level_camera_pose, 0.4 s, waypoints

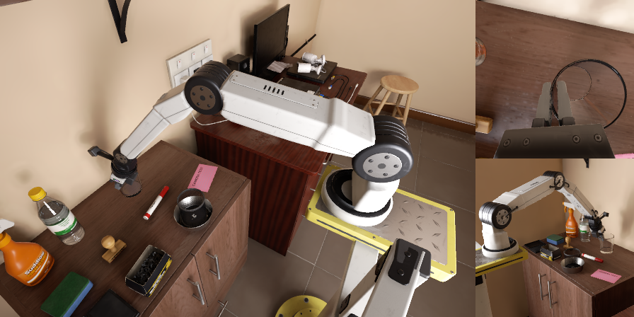R -381 621 531, -45 88 15, 22 -5 97, 7. Camera 701, 0 69 72, 100 0 0
R405655383455588515522495597007

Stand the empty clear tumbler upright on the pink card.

R416644386455588517526495596000
